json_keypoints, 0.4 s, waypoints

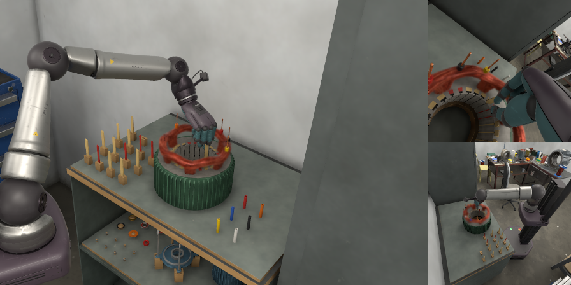R 588 100 201, -3 -2 -100, 36 -93 1, 0, tips 15 37 124, 16 56 125, 6 43 72, -10 40 66, -21 39 59. Base. Camera 18 -918 951, 43 72 -54, 88 -47 7
{"arm": {"points": [591.9, 102.8, 320.7, 584.9, 109.3, 200.6, 592.0, 90.6, 200.9], "thumb": [15.0, 37.4, 124.1], "index": [16.1, 55.5, 125.3], "middle": [6.3, 43.2, 72.4], "ring": [-10.1, 40.0, 65.8], "little": [-21.3, 39.2, 59.4]}, "base": [0.0, 0.0, 0.000]}

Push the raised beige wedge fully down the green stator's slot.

{"arm": {"points": [592.6, 103.0, 275.0, 584.9, 110.7, 155.1, 592.0, 92.0, 155.1], "thumb": [14.8, 36.9, 124.1], "index": [16.1, 56.6, 125.3], "middle": [5.7, 43.4, 74.8], "ring": [-10.1, 40.1, 65.6], "little": [-21.7, 39.7, 58.4]}, "base": [-0.3, 0.6, 0.000]}
